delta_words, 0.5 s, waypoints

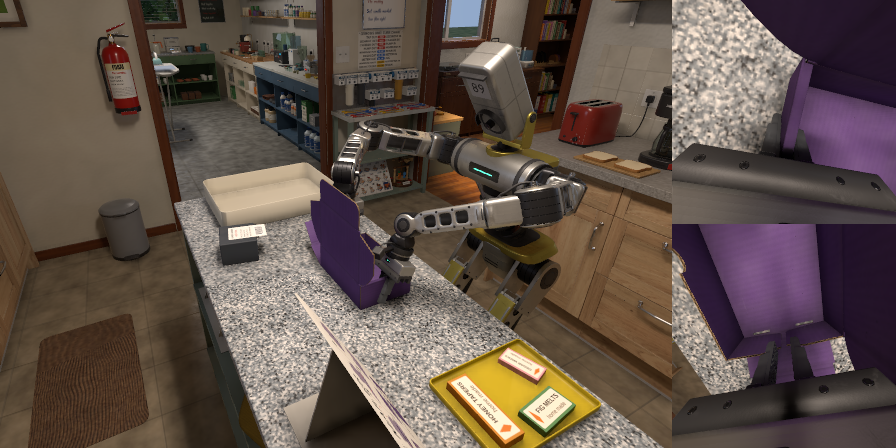R 15 613 1066, -1 100 -1, -88 -2 -47, 19. L 108 670 856, -33 93 -18, -48 0 88, 10. Base. Camera 1529, 0 47 88, 100 1 0

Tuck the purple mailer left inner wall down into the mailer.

R left 1 down 8 away 1 tipaway 1 tipright 1 open 1 L left 3 away 2 tipnear 1 tipleft 2 close 2 B500500500
